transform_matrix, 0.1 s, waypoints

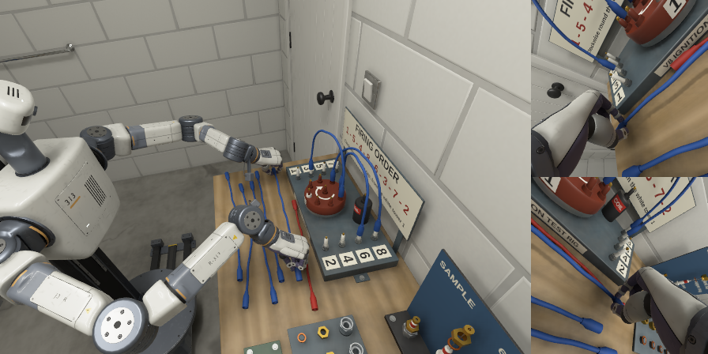R 723 -126 872, 7 -24 -97, 99 13 4, 1, tips 16 36 124, 16 60 126, 7 45 63, -10 43 56, -22 41 51. L 656 284 865, 6 35 -94, -97 -22 -14, 3, tips 16 -33 124, 16 -57 125, 7 -45 63, -10 -42 56, -22 -42 51. Base. Camera 722 -532 1580, -9 74 -67, 99 4 -10
right matrix: -0.118 0.990 0.072 0.723 0.961 0.132 -0.242 -0.126 -0.249 0.040 -0.968 0.872; gripper: 0.001; thumb: 0.016 0.036 0.124; index: 0.016 0.060 0.126; middle: 0.007 0.045 0.063; ring: -0.010 0.043 0.056; little: -0.022 0.041 0.051
left matrix: 0.250 -0.967 0.055 0.656 -0.912 -0.216 0.348 0.284 -0.325 -0.137 -0.936 0.865; gripper: 0.003; thumb: 0.016 -0.033 0.124; index: 0.016 -0.057 0.125; middle: 0.007 -0.045 0.063; ring: -0.010 -0.042 0.056; little: -0.022 -0.042 0.051
base: 0.000 0.000 0.000

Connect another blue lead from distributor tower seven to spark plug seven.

right matrix: -0.098 0.992 0.080 0.721 0.994 0.101 -0.030 -0.116 -0.038 0.077 -0.996 0.933; gripper: 0.000; thumb: 0.020 0.066 0.110; index: 0.022 0.028 0.110; middle: 0.007 0.045 0.062; little: -0.021 0.041 0.052
left matrix: 0.319 -0.929 0.189 0.661 -0.942 -0.288 0.173 0.284 -0.106 -0.233 -0.967 0.910; gripper: 0.001; thumb: 0.019 -0.059 0.114; index: 0.020 -0.033 0.114; ring: -0.011 -0.043 0.055; little: -0.021 -0.041 0.052
base: 0.000 0.000 -0.001
